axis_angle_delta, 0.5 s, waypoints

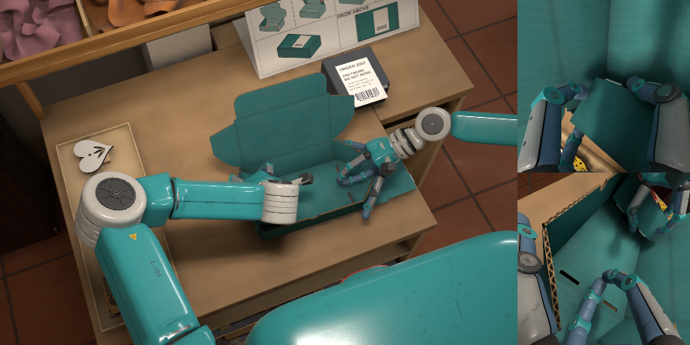R 413 -97 38, -3 85 -52, 99 -3 -10, 126, tips 0 -94 110, 7 0 124, 0 94 110, -5 0 124. L 455 88 50, 56 4 -83, -55 -73 -41, 68, tips 0 44 123, 30 0 122, 0 -38 123, -39 0 123. Base. Camera -56 225 1168, 43 -13 -89, -33 -94 -2

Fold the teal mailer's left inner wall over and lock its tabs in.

right position: 0.0 0.6 0.0; rotation: -0.13 0.99 -0.05 0.2; thumb: 0.0 0.9 0.5; index: -0.2 0.0 -0.1; middle: 0.0 -0.8 0.5; ring: 0.2 0.0 -0.1
left position: 0.0 0.1 0.0; rotation: -0.08 -0.99 -0.10 0.8; gripper: 6.9; thumb: 0.0 -0.2 0.0; index: 0.3 0.0 0.0; middle: 0.0 -0.2 0.0; ring: 0.0 0.0 0.0
